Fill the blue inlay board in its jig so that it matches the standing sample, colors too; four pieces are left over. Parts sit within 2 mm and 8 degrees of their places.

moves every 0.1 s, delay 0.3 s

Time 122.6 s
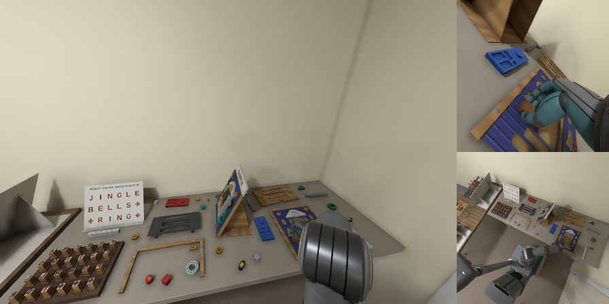C523 R575648367499600502477498597017t513525604i520555605m505554605e542559291

Ri500501500m500501500
R500500500t500499500i500502500m500502500
Rt500499500i500503500m500502500
Rt500498500i500503500m500503500
Rt500497500
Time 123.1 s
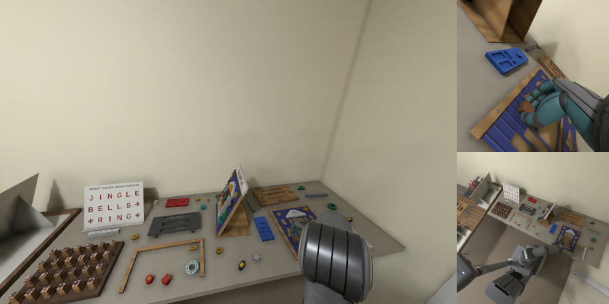C523 R575648367499600502477498597020t513523604i520556605m505556605e542559291

Rt500497500i500501500m500503500
Rt500497500
hold
hold
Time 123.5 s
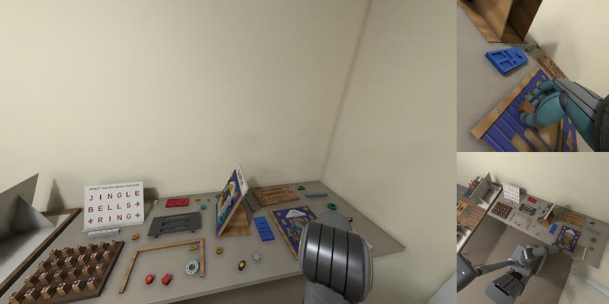C523 R575648367499600502477498597024t513522604i520559605m505558606e542559291

Ri500501500
R500492501
R500479501
R496467500500502500500t500494500i500506500m500505499
R489462499500504500500t500493500i500507500m500507499
R477459498500509500500m500506500
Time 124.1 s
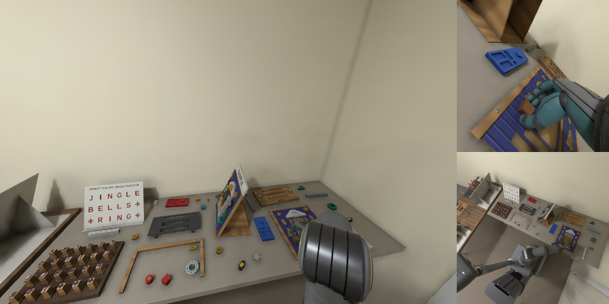C523 R575647367499600502477498597028t513519604i520560605m505560606e542559291

R463456497499514500500t500496500
R451455495499519500500
R443458492499522501500
R440467489500525500500
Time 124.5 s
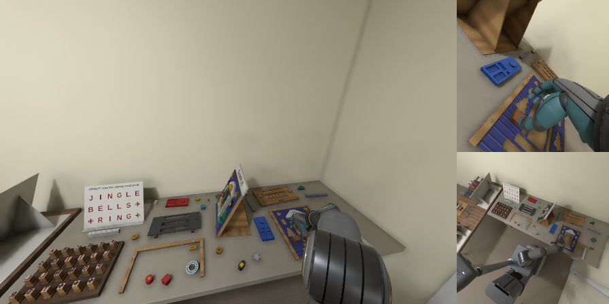C523 R571635367499600502481498598040t512513604i520566605m505566605e539556282

R437485483500528500500
R435507476500530500500
R435528468499531500500
R437540462499531500500
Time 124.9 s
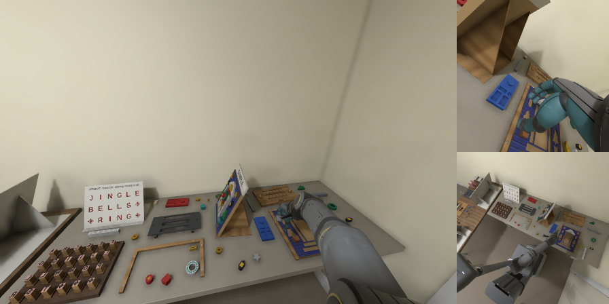C523 R550620363500600501509499600043t512511604i520567605m505567605e537553261

R443543459499529500500
R452540461500526500500
R464534469500520501500
R476527479500513501500
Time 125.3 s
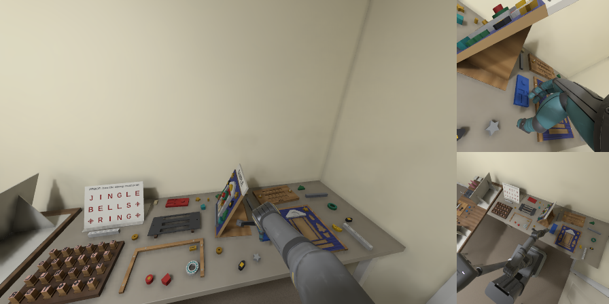C523 R528629352500600500544500590043t512511604i520567605m505567605e532554255

R487516489499507501500
hold
hold
hold
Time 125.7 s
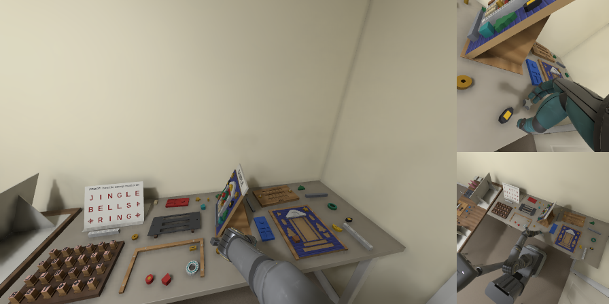C523 R516640342501600500562499578043t512511604i520567605m505567605e530553258

R501500501
hold
hold
R501501501
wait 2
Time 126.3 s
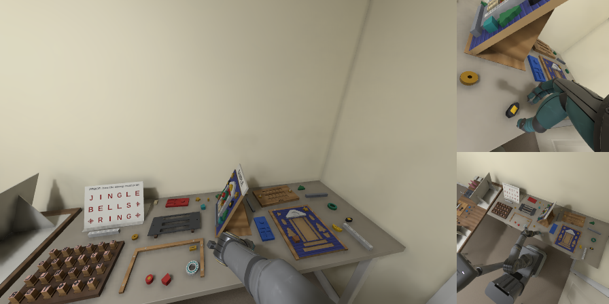C523 R515641341500600500564500577043t512511604i520567605m505567605e530553259

hold
R497507504
R493515506
R494521506
R497521504
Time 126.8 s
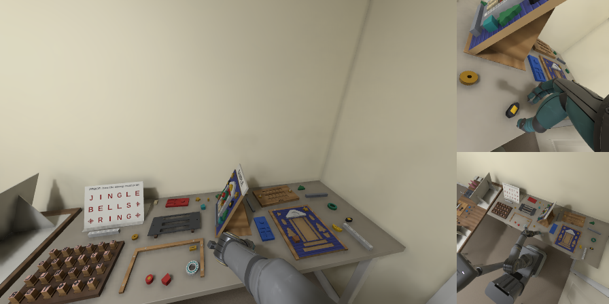C523 R515642341500600500564500577043t512511604i520567605m505567605e530553260

R499518501
R500514500t500504500i500498500m500497500
R500509500t500509500i500492500m500492500
Rt500503500i500497500m500497500
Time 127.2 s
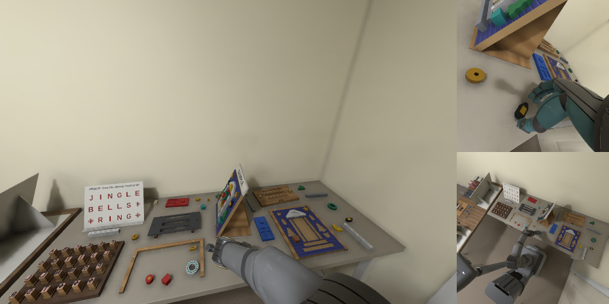C523 R513649342500600499564500577043t512511604i520567605m505567605e530553268

R501501501501500500500t501506499i500498500m500498499
Rt500501500i500499500m500498500
Rt500503500i500496500m500495500
Rt500503500
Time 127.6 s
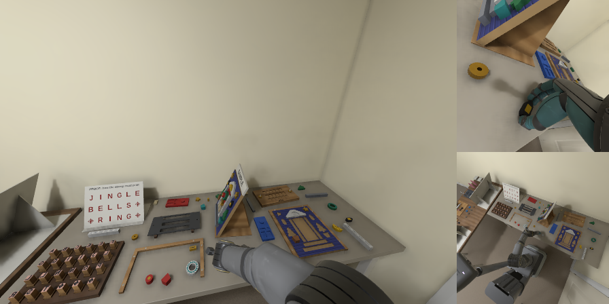C523 R513651342500600499564500577033t512517604i520562605m505562605e530553270

Rt500499500i500498500m500496500
Rt501506499i500498500m500498499
Rt501514497i499495499m500495498
Rt502520495i499492498m500494497
Rt501517495m500493497
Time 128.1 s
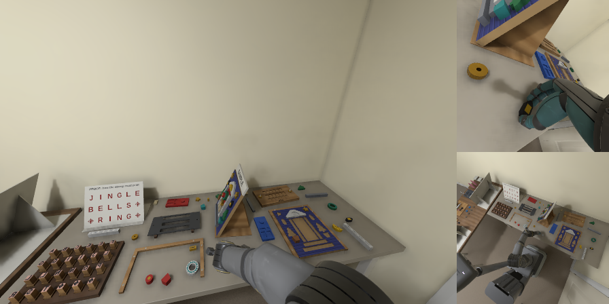C523 R513651342500600500564500577029t513518604i520560605m505559605e530553270

R500498500t501517495i499490498m500491497
R500487500i498490498
R501474501t501516496
R507463506500497500500
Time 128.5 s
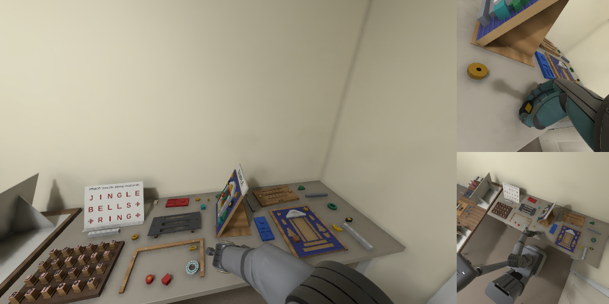C523 R513651342500600500564500577024t513522604i521560605m505558605e530553270

R515459513501493501500
R528457524502488501500
R540453535503483501500
R552449545504478501500
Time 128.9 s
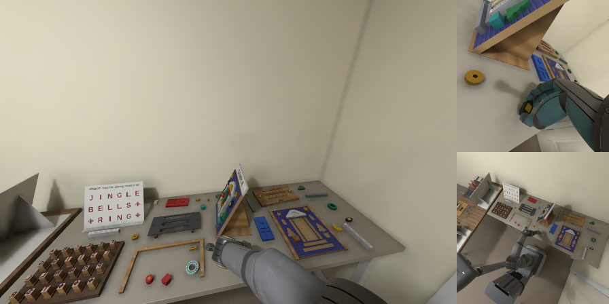C523 R514643343500600500563500578024t513522604i521559605m504558605e530553261

R560448551505474501500
R562461552505473501500
R561477550505474501500
R558492548504475501500
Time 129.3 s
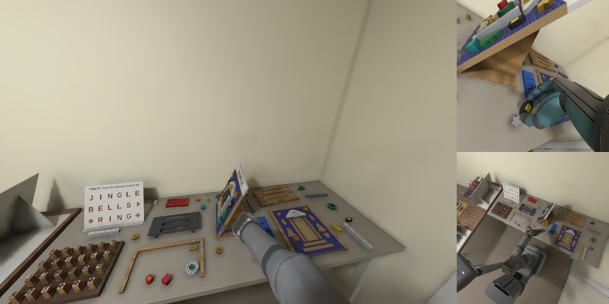C523 R528626355497600503545498589024t513522604i521559605m504558605e533553257

R557499547504476501500
R554509547505477501500
R551525545505478502500
R544539539504480502500
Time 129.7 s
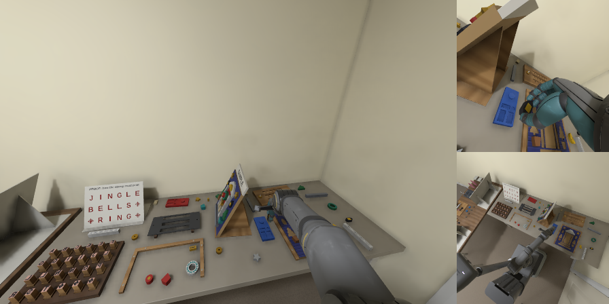C523 R546618371494600506520495598024t513522604i521559605m504558605e536553266

R534546530503484502500
R523545521503488502500
R513540513502493502500
R507535507501496501500
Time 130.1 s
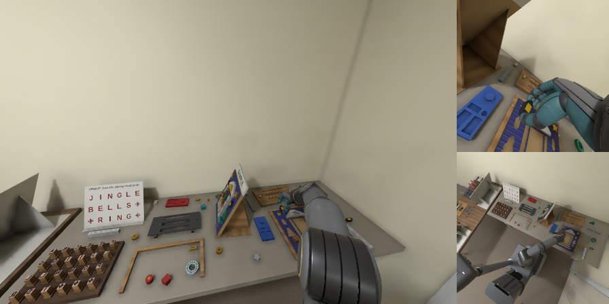C523 R565626387490599509492490599024t513522604i521559605m504557605e542560294

R502531503
R500526501t500517495
R499519500
R500511500
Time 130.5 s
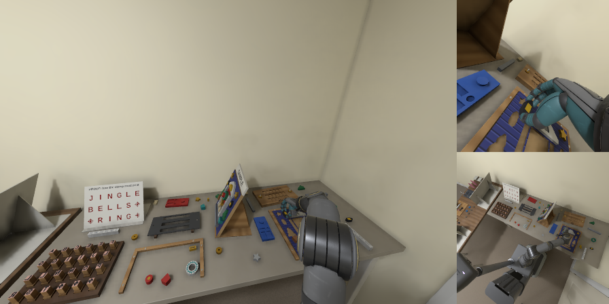C523 R570639392487599510483488598024t513522604i521559605m504557605e547566301

hold
hold
hold
hold
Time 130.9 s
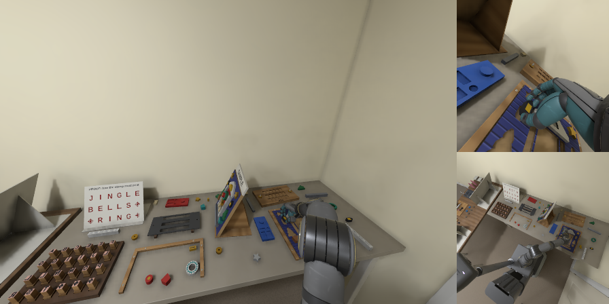C523 R570646392487599510483488598024t512522604i521559605m504558605e548567303

hold
R499500500
hold
R499499499
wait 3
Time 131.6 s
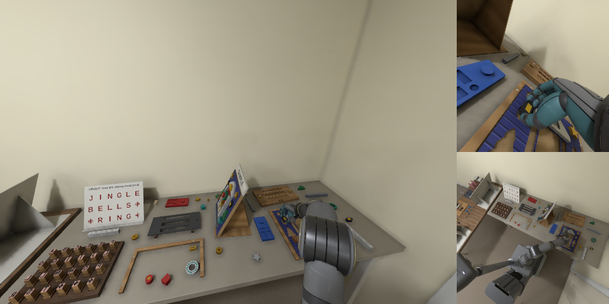C523 R570646392487599510483488598024t512522604i521559605m504558605e548567303

R500503501500501499500
R500505501
R500506501500502499500
R500506500499501499500
R501504499497501499500
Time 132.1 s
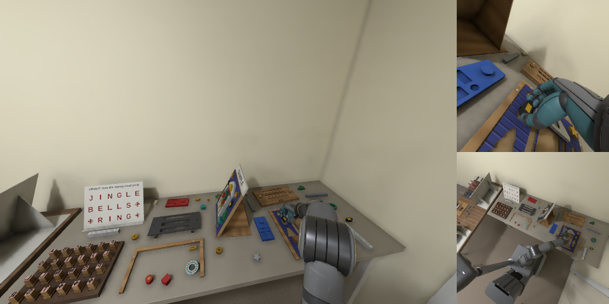C523 R570646392488599510484488598024t512522604i521559605m504558605e547567303

R501502499495500499500
R500500500493499499500
R500500502492499498500
R501500502
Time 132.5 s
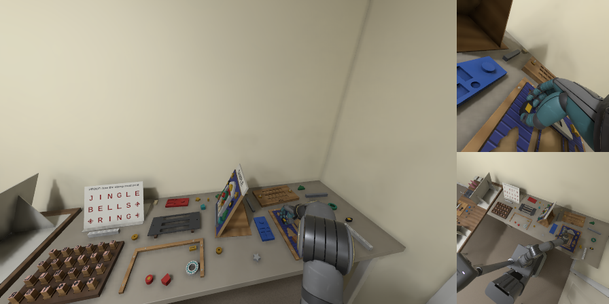C523 R570648392489599507485491598024t512522604i521559605m504558605e547568304

R502500502496500498500
R501501501499500496500
R499501501500500493500
R498501500501500492500
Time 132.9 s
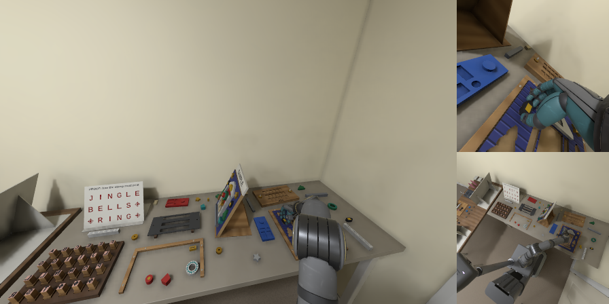C523 R571648392491600500484499599024t512522604i521559605m504558605e546569306

R498501500501500492500
R498501500501500495500
Ri498490497
hold
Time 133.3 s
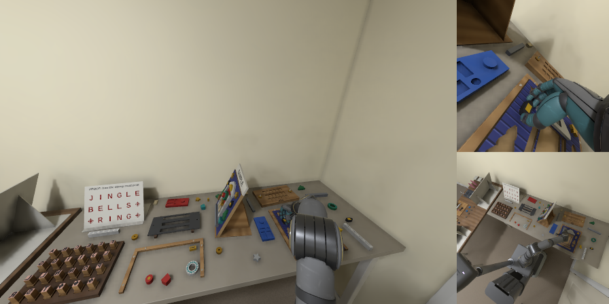C523 R570649392499600500484500599024t512522604i521559605m504558605e544568305

hold
R500500500t501508498i499495499m501496499
Rt501500500i500500501m500499500
Rt500499500i500501500m500501500
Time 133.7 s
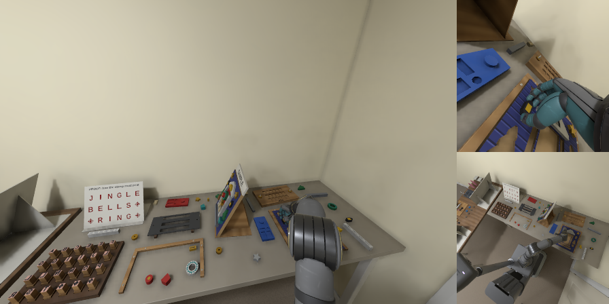C523 R570649392502600501484499599024t512522604i521559605m504558605e543568305

Rt500499500i500502500m500502500
Rt499499500i500502500m500503500
R500500500t500498500i500503500m500503500
Rt500493500i499507500m500507500
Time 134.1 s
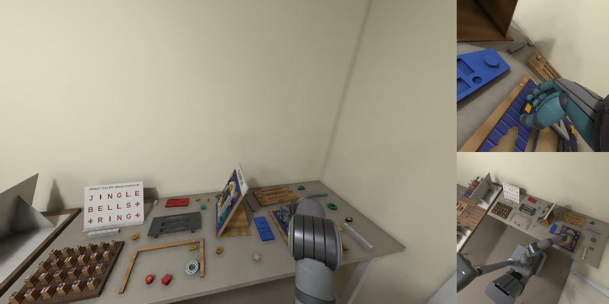C523 R570649392501600501484499599028t513520604i521561605m504559605e543568305

Ri499506500m501506500
Ri499502500m501504500
Rm501501500
hold
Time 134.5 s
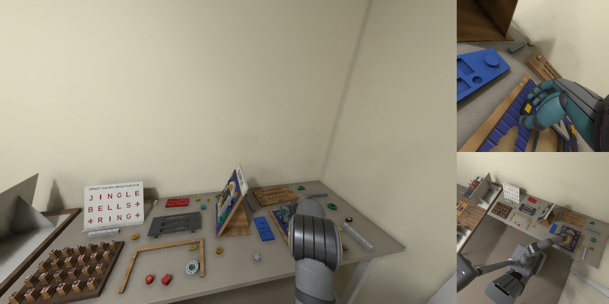C523 R570649392501600501484499599039t512515604i520567605m505565605e543568305

hold
R500492500
R500480500
R504468500500502500500t500505500i500495500m500495500
R511463499500506500500
R523468497500512500500t500502500i500498500m500498500
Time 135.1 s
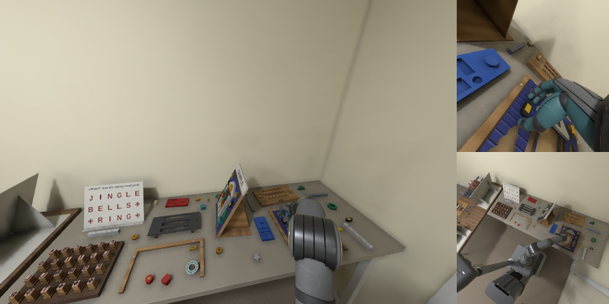C523 R570648392501600501484499599041t512513604i520566605m505566605e543567304

R535481494500518500500t500505499i500497499m500498499
R549492492500525500500t500501500i500498500m500498500
R560499491500531500500t500504500i500497500m500497500
R567500490500535501500t501510498i499494499m500494499
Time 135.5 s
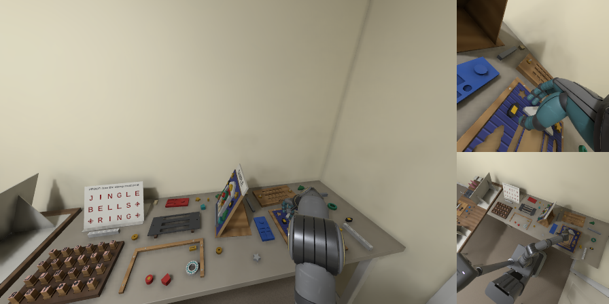C523 R575636391501600501492499600034t513516604i520562605m505563605e542565301

R569500489500536501500t500500501i500501500m500499500
R570500489500537500500i500502500m500501500
R569500489500536500500t499495501
R566502490500535500500
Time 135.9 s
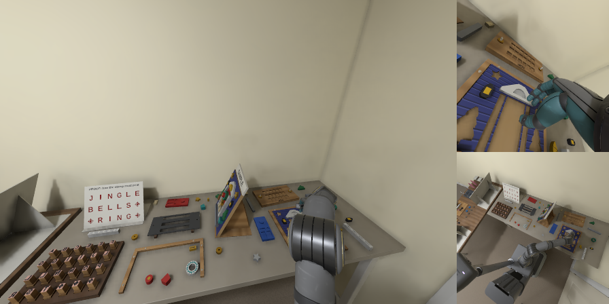C523 R595635388500600500529500596022t513523603i520557605m505558605e543567304

R560505490500532500500
R550511492500526499500t500499500
R537517494500519499500
R523518497500512499500
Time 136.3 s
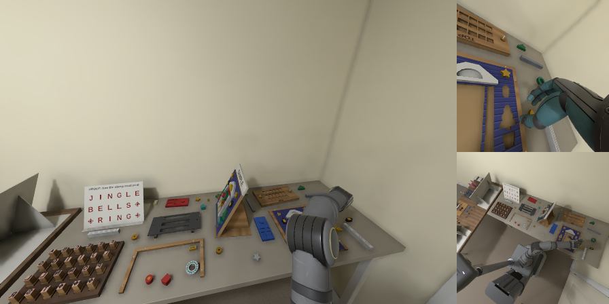C523 R619636384499600500566501575029t512519605i520561605m505560605e547576312

R511512499
hold
hold
R500500500500500500500
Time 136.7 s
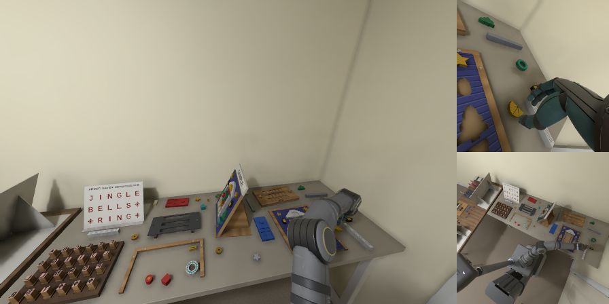C523 R631641382500600500581500559030t512518605i520561605m505560605e551583317

hold
R498504501
R496511505
R495517506
R496521505
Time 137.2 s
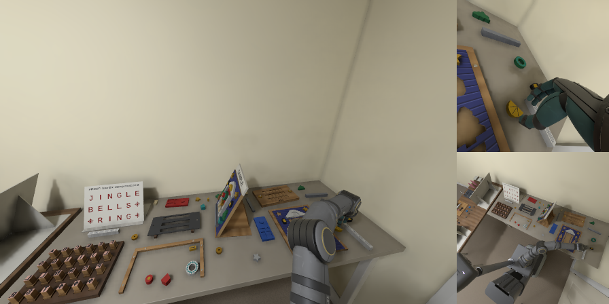C523 R632642382500600500582500558030t512518605i520561605m505560605e551583317

R498519502
R499516500
R500511500t500506500i500496500m500495500
R500507500
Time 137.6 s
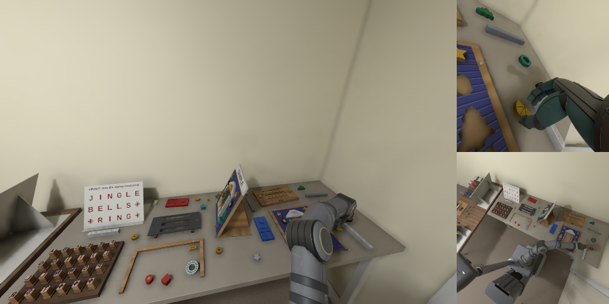C523 R630648384500600500582500558030t512518605i520561605m505560605e551585318

Ri500496500
Rt500504500i500496500m500496500
Rt500500499i500499500m500500501
Rt501507498i500498499m500497499
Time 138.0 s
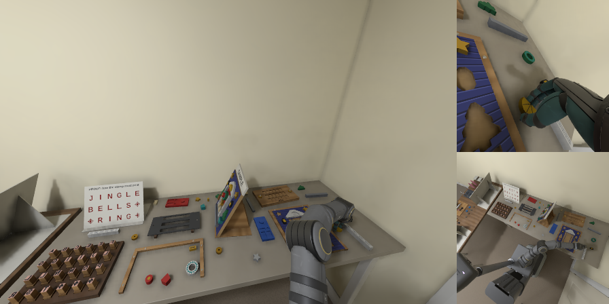C523 R630652384500600500582500558021t512523605i520557605m505556605e551586319

Rt501514495i499495498m500494497
Rt502518494i499492498m499492496
hold
Ri499492498m499492497
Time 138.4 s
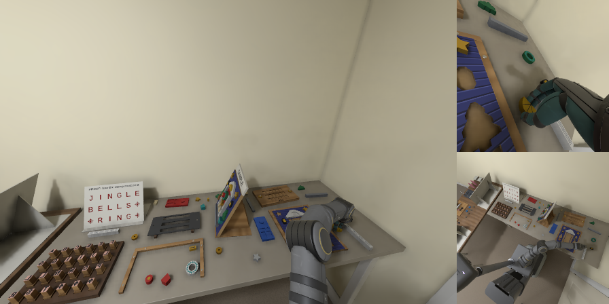C523 R630652384500600500582500558017t513525604i520556605m506554605e551586319

R500495500
R500485500e497498499
R500476500e496495498
R500472500
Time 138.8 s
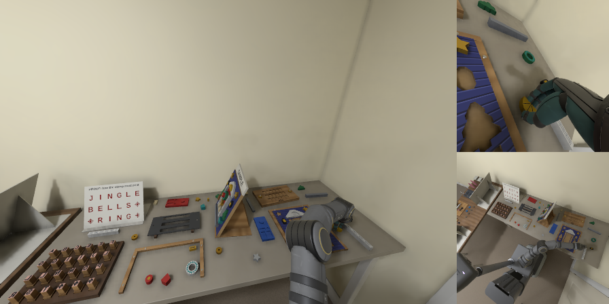C523 R630652384500600500582500558016t513526603i520555605m505554605e551586319

R500476500
hold
R500494500
hold
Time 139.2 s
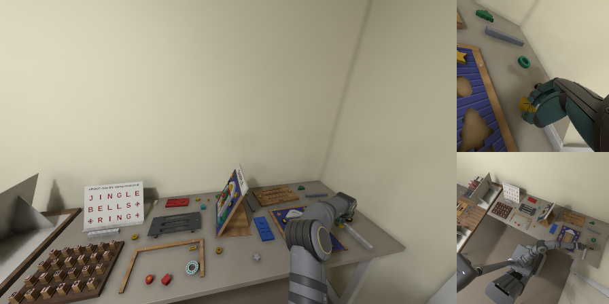C523 R630643384500600500582500558016t513526604i520555605m505554605e550584318

Rt500515495i499491497
hold
R500497500
R500491500e500491500
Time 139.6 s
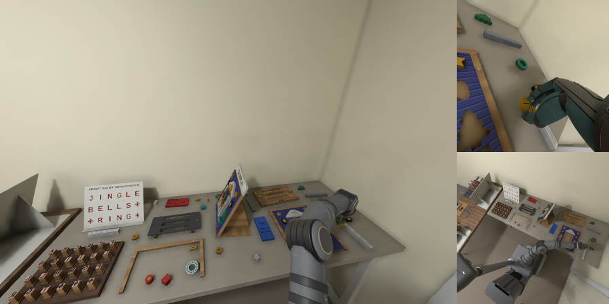C523 R630642384500600500582500558016t513526604i520555605m505554605e550584318

R500482500e500482500
R500475500e500474500
R499473500e500473500
R500477500e500476500
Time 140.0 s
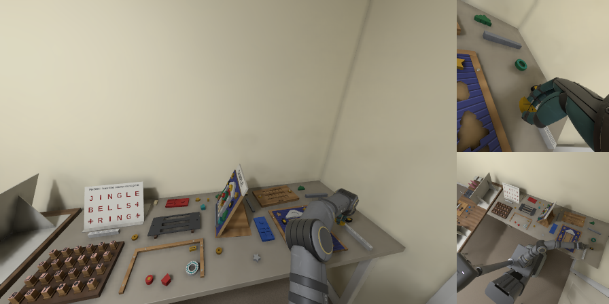C523 R630641384500600500582500558016t512526604i520555605m505554605e550585318

R500485500e500484500
Re500493500
hold
hold
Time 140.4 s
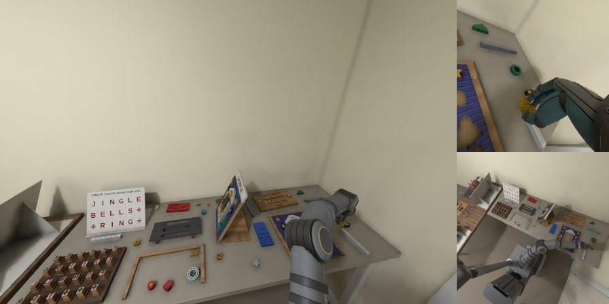C523 R630642384500600500582500558016t512526604i520555605m505554605e550584318

hold
hold
R496499499500496500500
R491500498500491500500
R483501496500483500500
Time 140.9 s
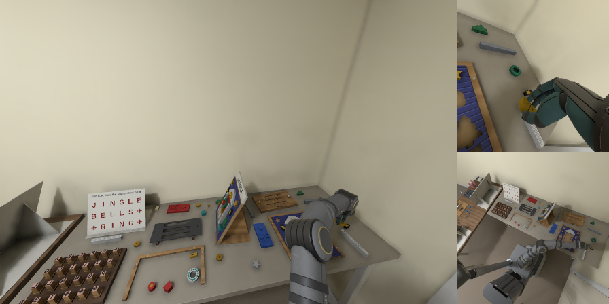C523 R630642384500600500582500558016t512526604i520555605m505554605e550584318

R477501494500475500500
R470502492500468500500
R465501491500463500500
R462502490500461500500
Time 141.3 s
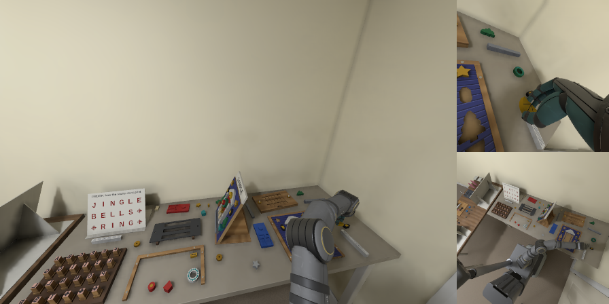C523 R627642383500600500574500568016t512526604i520555605m505554605e550578314

R461501490500459500500
R461502490500459501500
R462502491500459501500
R462502491500459501500e506496492
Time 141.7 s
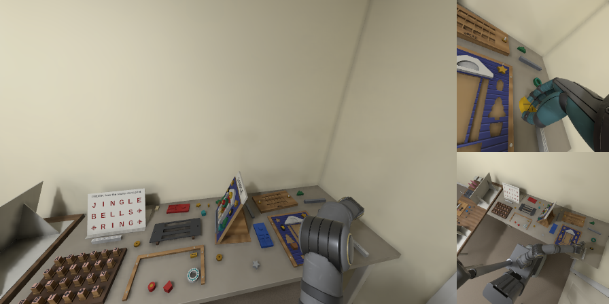C523 R617643380501600500544500590016t512526604i520555605m505554605e552571306

R462502490500459501500
R461502490500459501500
R462503490499460501500
R462503490499459501500
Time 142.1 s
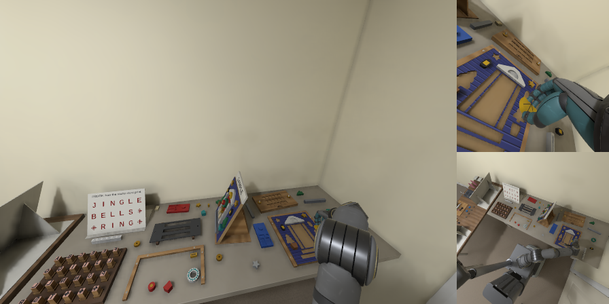C523 R601644377501600500490500599016t512526604i520555605m505554605e555567299

R462503490499459501500
R462503489499459501500
R462502490499460500500
R462502490499460500500
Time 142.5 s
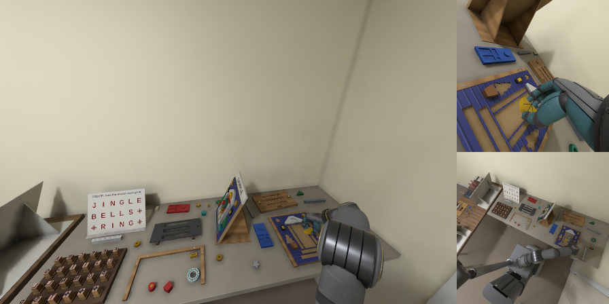C523 R590644374501600501450500586016t512526604i520555605m505554605e556567299

R462502490499460500500
R462502490499459501500
R462502490499459501500
R462502491499459501500t503515495
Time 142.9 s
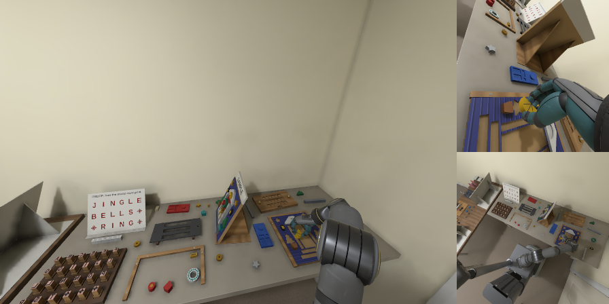C523 R575645370501600501412500547016t512526604i520555605m505554605e556569302

R462502490499460500500
R462502490500460500500
R462501490500461500500
R465501491500463500500
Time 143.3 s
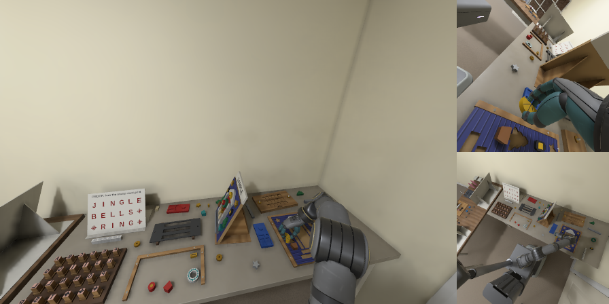C523 R562646366500600500400500500016t512526604i520555605m505554605e554571305

R469501493499468500500
R476500494499475500500
R484500496499483500500
R491500498500490500500
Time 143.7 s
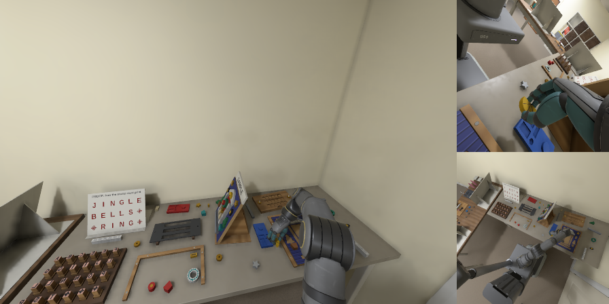C523 R549647363500600501411500455016t513526604i520555605m505554605e549571308

Rt501516495m500494498
R499500500
hold
hold
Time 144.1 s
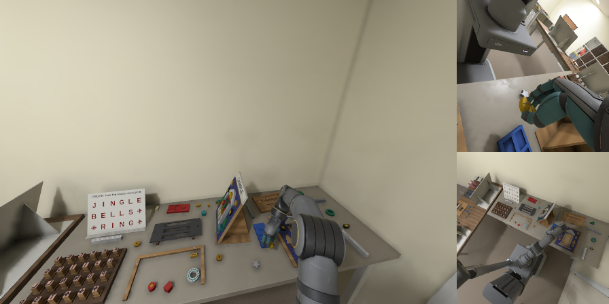C523 R543647361500600500422500438016t513526604i520555605m505554605e547572309

B501498500
B504491500
B508481500
B513471501
